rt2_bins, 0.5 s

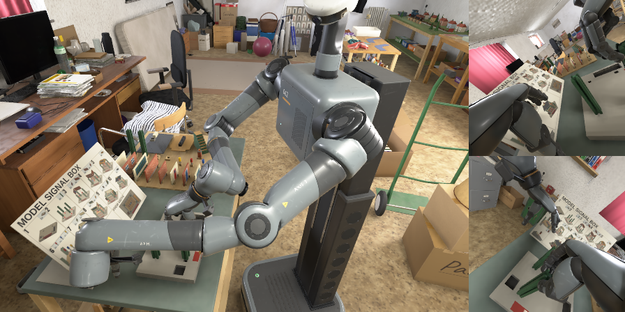R 493 101 178, 0 1 -100, 95 -31 0, 13, tips 17 31 123, 25 62 125, 6 60 124, -14 43 56. L 683 126 154, 3 -27 -96, -13 95 -27, 96, tips 17 13 122, 29 -106 123, 6 -107 125, -18 -107 121. Base. Camera 475 682 829, -20 -80 -57, -97 23 1

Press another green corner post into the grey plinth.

0 130 128 125 124 128 140 255 128 127 128 128 129 128 128 128 128 128 128 128 128 128 128 128 128 128 0 128 128 128 128 128 128 128 128 128 128 128 128 128 128 128
